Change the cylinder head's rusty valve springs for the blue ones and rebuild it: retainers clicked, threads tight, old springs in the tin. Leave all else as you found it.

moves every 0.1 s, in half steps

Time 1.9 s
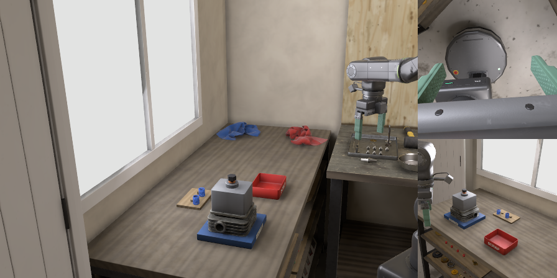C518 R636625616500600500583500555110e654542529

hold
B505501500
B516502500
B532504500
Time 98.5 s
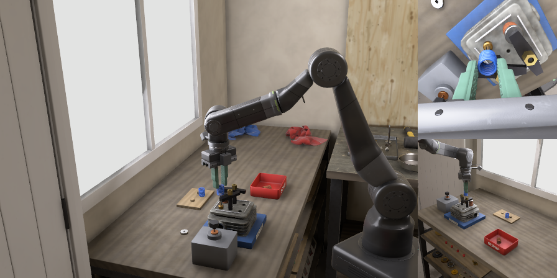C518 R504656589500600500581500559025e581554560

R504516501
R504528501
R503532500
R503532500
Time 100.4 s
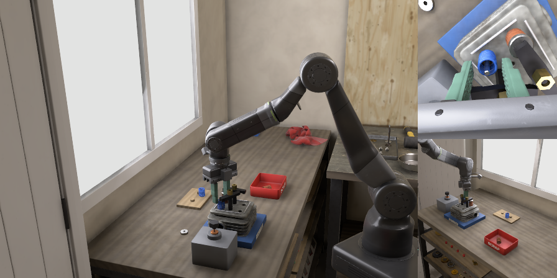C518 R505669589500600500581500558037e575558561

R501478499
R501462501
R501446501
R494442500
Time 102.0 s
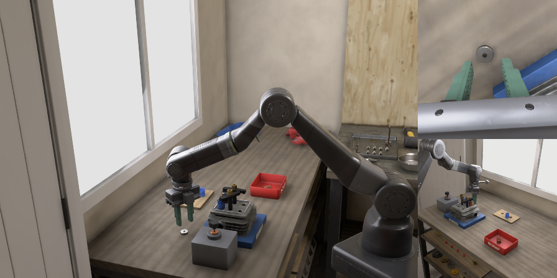C518 R473689590501600500581500558037e547583563

R497506500
hold
hold
hold
R504506498501500501503
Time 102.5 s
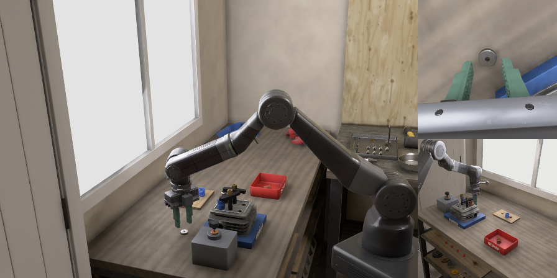C518 R472691590500600500581500558037e547584564

R504516498
R501524499
R503528500
R503524500
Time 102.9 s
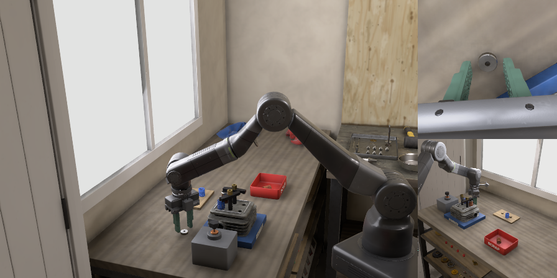C518 R472696590500600500581500558040e545586563

R503518500
R503508500
R503502500
hold
R503498500500500500460
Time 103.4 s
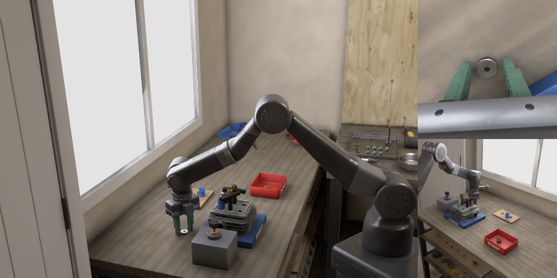C518 R472699590500600500581500558040e544587564

hold
hold
hold
hold
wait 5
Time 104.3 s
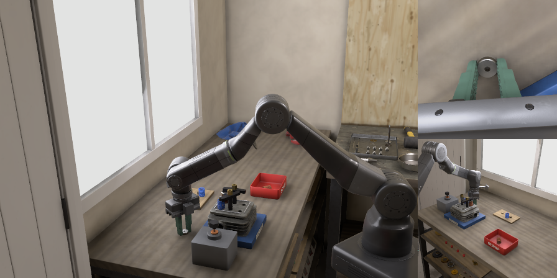C518 R472699590500600500581500558024e544587564

R501484499
R504470498
R515450498
R528436498
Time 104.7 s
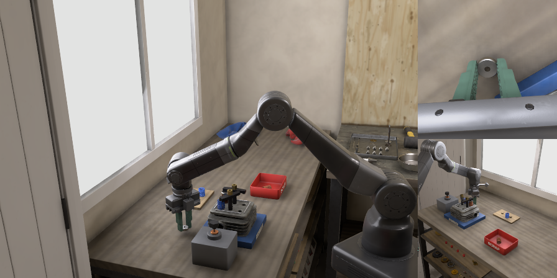C518 R473693590500600500581500558024e547584563

R541418499
R551408500
R557402500
R558402498
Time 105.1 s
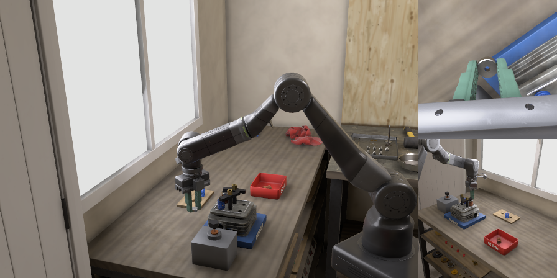C518 R481677590499600500581500558024e559570562

R561406498
R564414498
R571436499
R571464499
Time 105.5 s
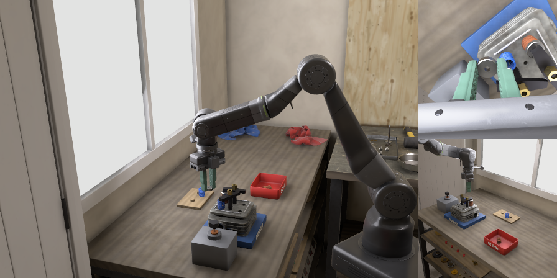C518 R497657589499600500581500558024e575558561

R554496500
R533522500
R516532501
R506528500
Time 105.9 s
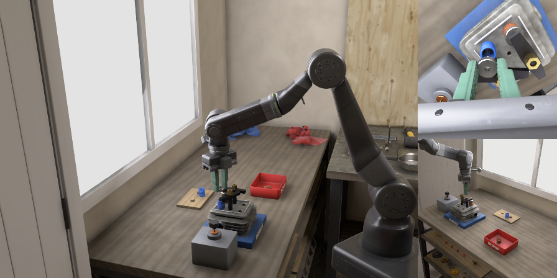C518 R504660589500600500581500558024e580555560

R503514500500498500500
hold
hold
hold
hold
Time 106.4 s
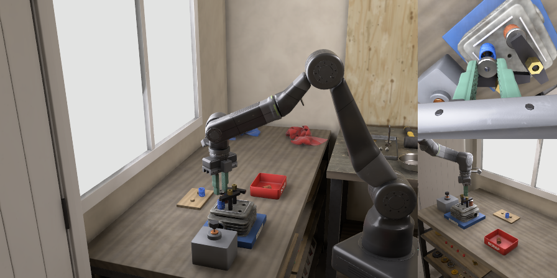C518 R505662589500600500581500559024e579555560

R501506501
R501514501
R503518500
R501516499
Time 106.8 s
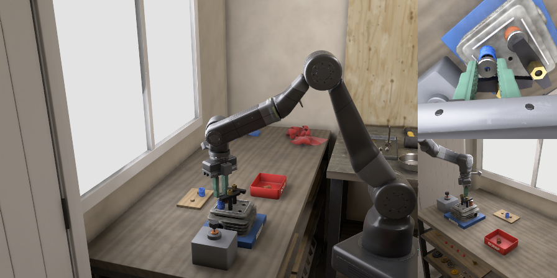C518 R504665589500600500581500559024e578556561

hold
R503502500
hold
R503498500
hold
R503502500
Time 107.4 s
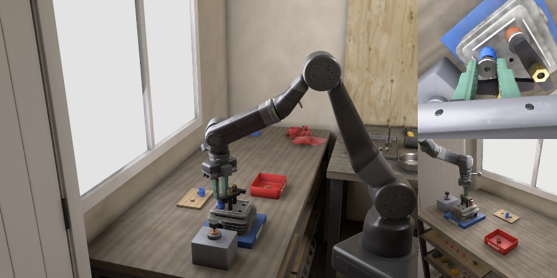C518 R504666589500600500581500559024e577557561

R503506500
R503508500
R501506499500500500510
R501504499500500500509
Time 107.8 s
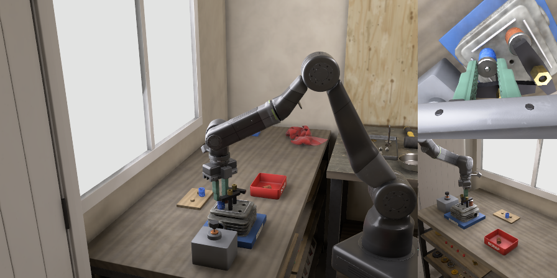C518 R504667589500600500581500559024e576557561

hold
R503498500
hold
hold
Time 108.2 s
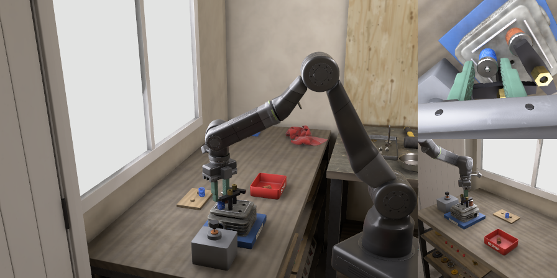C518 R504668589500600500581500559033e576557561

hold
R503494500
R503488500
R503486500
R503488500
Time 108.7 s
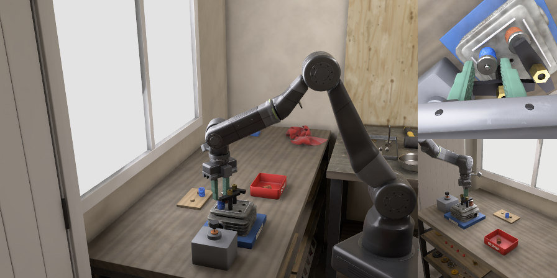C518 R504666589500600500581500559033e577557561

R503492500
hold
hold
R503498500500500500480
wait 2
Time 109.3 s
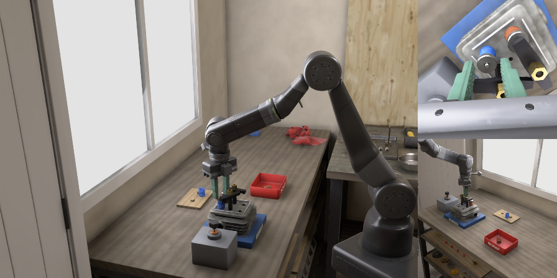C518 R504665589500600500581500559033e577556561

hold
hold
hold
R500500500
R500504500
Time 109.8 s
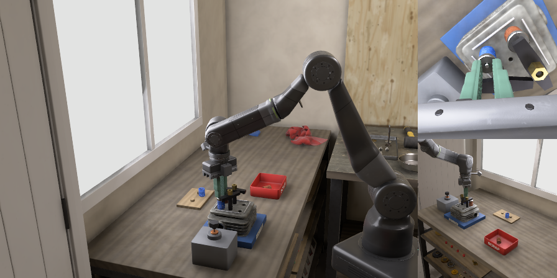C518 R504665589500600500581500559013e577557561

R503506500
hold
R503502500
hold
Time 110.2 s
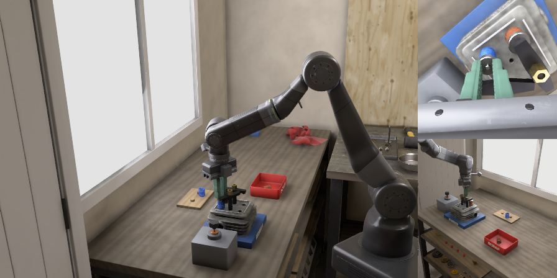C518 R504666589500600500581500559013e577557561

hold
R503506500
R503512500
R503518500
R503524500
R503528500
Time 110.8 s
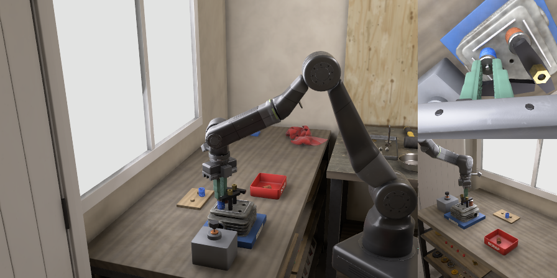C518 R504666589499600501581500559013e576557561

R503534500
hold
hold
R503524500
R503514500
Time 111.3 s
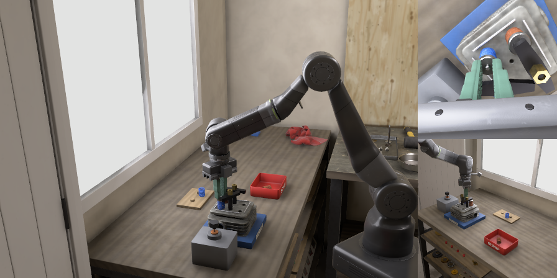C518 R504666589499600501581500559013e576557561

R503504500
R503496500500500500520
R503494500
hold
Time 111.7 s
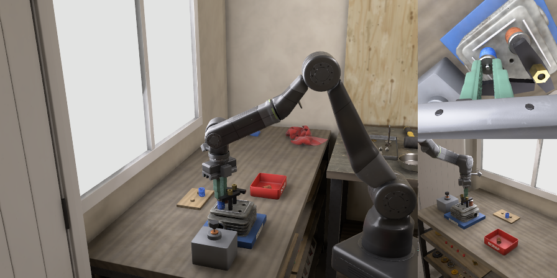C518 R504666589500600500581500559021e577557561

R503496500
R503498500
R503502500
R503508500
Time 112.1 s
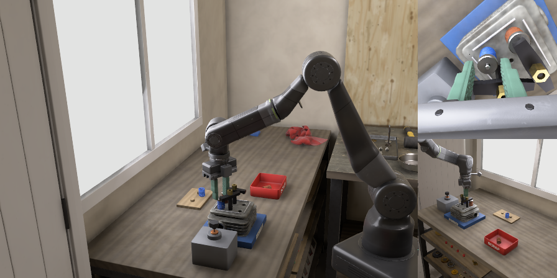C518 R504666589500600500581500559033e577557561

R503510500
R503508500
hold
hold
R501500499500500500467
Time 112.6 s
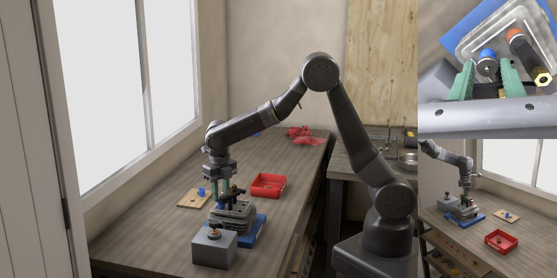C518 R504668589500600500581500559033e576557561

hold
hold
hold
hold
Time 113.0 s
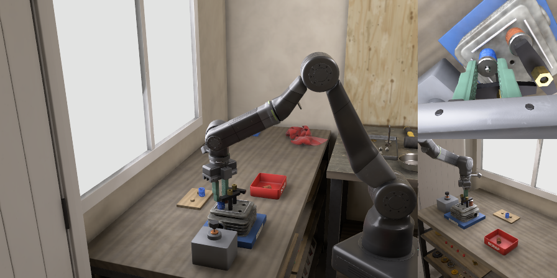C518 R504668589500600500581500559024e576557561

hold
R501498501
R501496501
R501492501
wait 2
R501492501499502501510
hold
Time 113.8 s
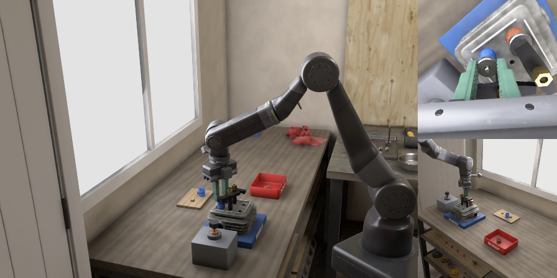C518 R504668589500600500581500559024e576557561

hold
hold
hold
hold
R503494497
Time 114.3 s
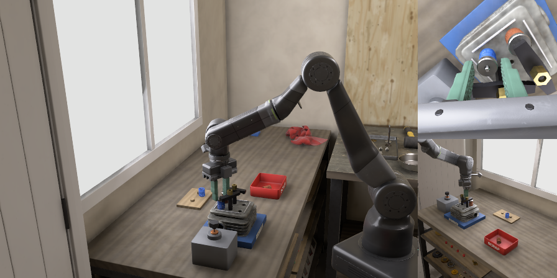C518 R504667590500600500581500559034e576557561

R503482497
R503464500
R503448500500498500500
R506450500500492500500
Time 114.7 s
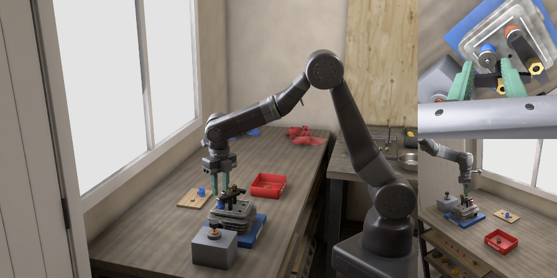C518 R504660589500600500581500559034e580555560

R507464498500482500500
R510482498500466500500
R512492495500448500500
R519496493500434500500
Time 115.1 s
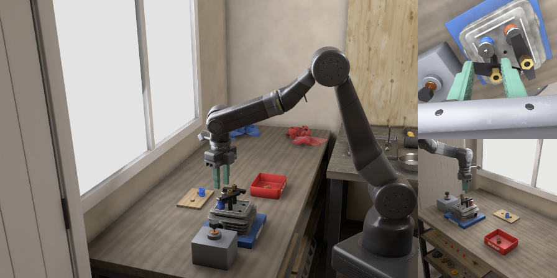C518 R506655589500600500564500577034e583553560

R522498493500424500500
R521500492500420500500
R521500492501420501500
R519500493501418501500
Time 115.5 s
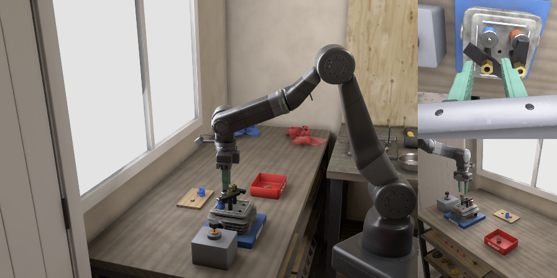C518 R510655587500600500511500599034e586552559

R518506495500418500500
R511514497500424500500
R507520498500432500500
R503524500500448500500
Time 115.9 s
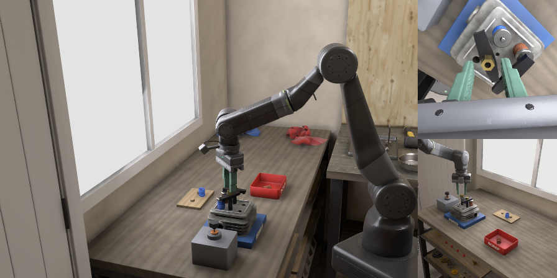C518 R512658586500600500455500589034e587551559

R501524501500466500500
R503524500500482500500
R503522500
R503516500500500500466
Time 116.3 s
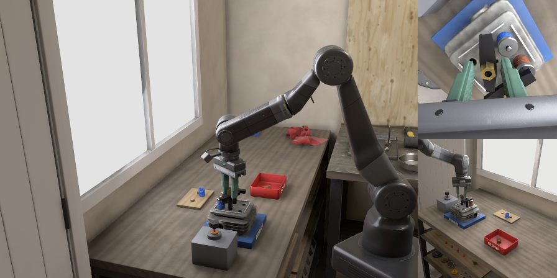C518 R512664586500600500441500581034e584553559

R503508500
hold
hold
R503498500
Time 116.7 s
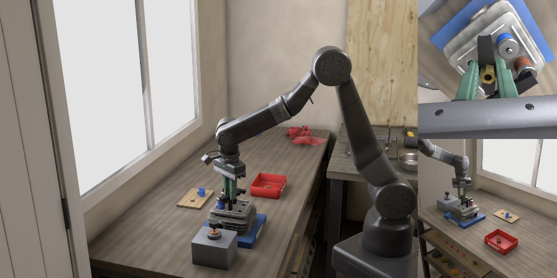C518 R512665586500600500441500581020e583553559

hold
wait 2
R503498500500504500500
R503498500500510503500
R503498500499518504500
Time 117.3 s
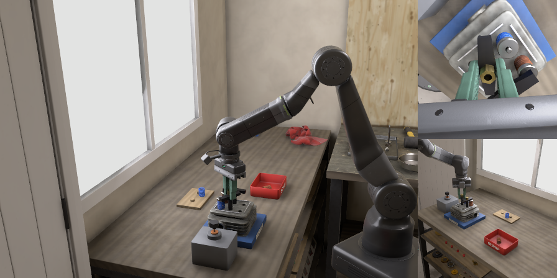C518 R512665586499600500445499584020e584553559

R503496500498526506500
R503496500496532507500
R503498500496536507500
R503498500496536507500
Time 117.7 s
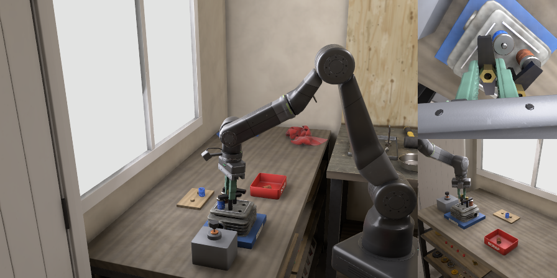C518 R512665586493600498468500595020e586552559

R503496500498536509500
R503496500499536507500
R503498500499536504500
R503498500499538501500
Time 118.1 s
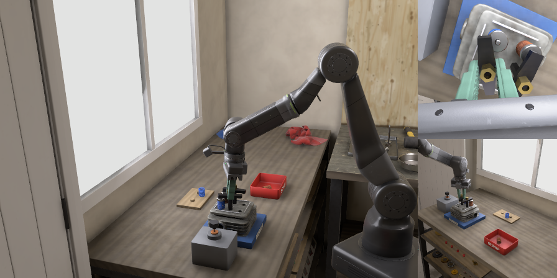C518 R512665586488599500495500600020e588551559

R503498500499538501500
R503498500500536500500
R503498500500536500500
R503498500500534500500
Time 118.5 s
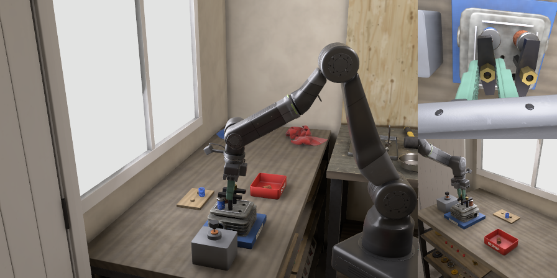C518 R512665586489599503522500597020e588551558

R503498500500530500500
R503498500500522500500
R503498500500514500500
R503498500499506499500
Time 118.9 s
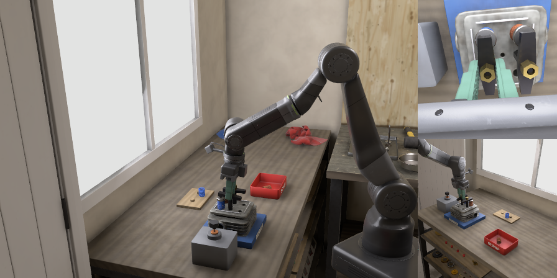C518 R512665586489599504537500593020e588551558

R503498500497502495500
R503498500495500490500
R503500500495500488500
R503500500497500489500
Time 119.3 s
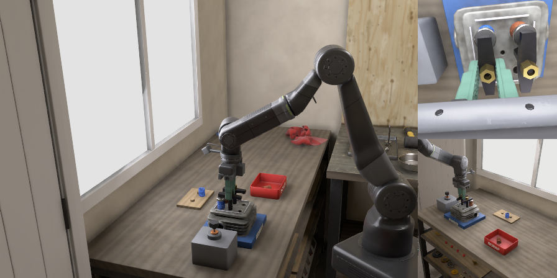C518 R512665586496600501537500593020e585552559

R503500500497500492500
hold
hold
R503498500500500500510
hold
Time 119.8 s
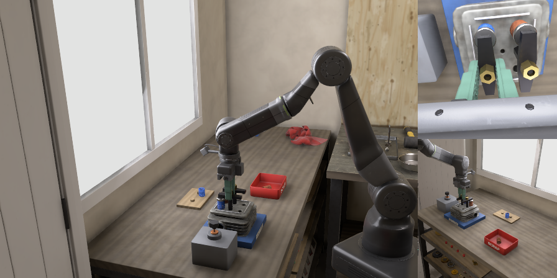C518 R512665586500600500537500593020e583553559

hold
hold
hold
R503492500
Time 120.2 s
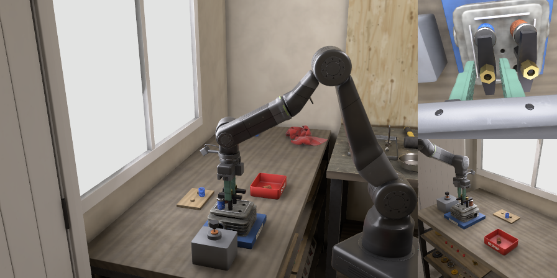C518 R512665586500600500537500593030e583553559

R503484500
R503480500
R501482501500492500500
R501488501500454500500
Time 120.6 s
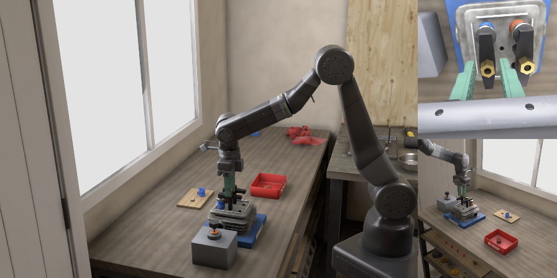C518 R512661586500600500531500595030e585552559

R503496500500416500500
R503498500500398500500
R503498500500394500500
R503498500500392500500
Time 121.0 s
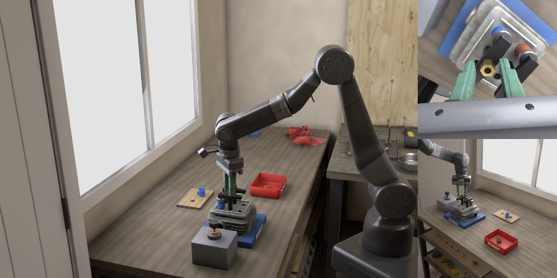C518 R512661586500600500457500590030e585552559

R503500500501392501500
R503500500501394501500
R503498500500394500500
R503498500500392500500
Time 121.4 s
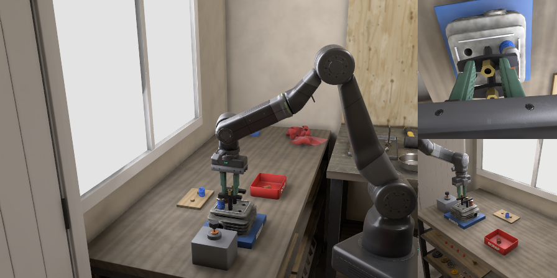C518 R512661586500600500405500531030e585552559

R501498501500392500500
R503498500500394500500
R503498500500394500500
R503498500500394500500
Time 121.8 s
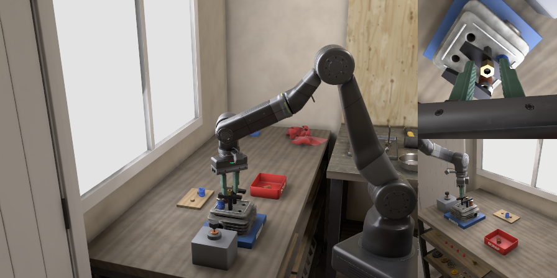C518 R512661586500600500411500454030e585552559

R503498500500394500500
R503500500500392500500
R503500500500400500500
R501498501500438500500
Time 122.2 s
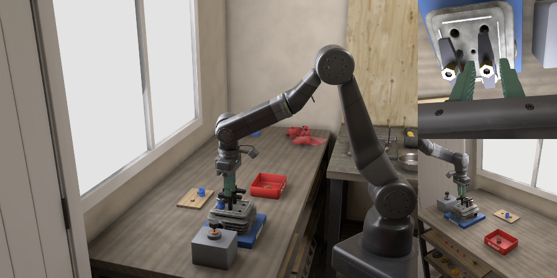C518 R512661586500600500466500406030e585552559

R501498501500478500500
hold
R503498500499500501470
hold
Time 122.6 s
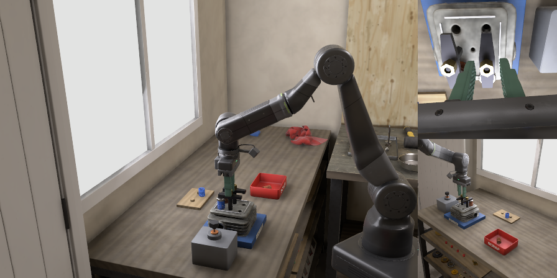C518 R512661586500600500470500405030e585552559

hold
hold
hold
hold
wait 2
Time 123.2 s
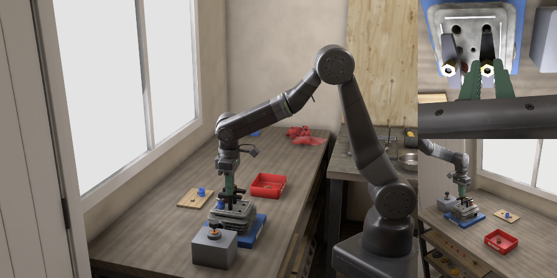C518 R512661586500600500470500405015e585552559

R503500500500544500500
R503500500500588500500
R503500500500606500500
R503500500500606500500
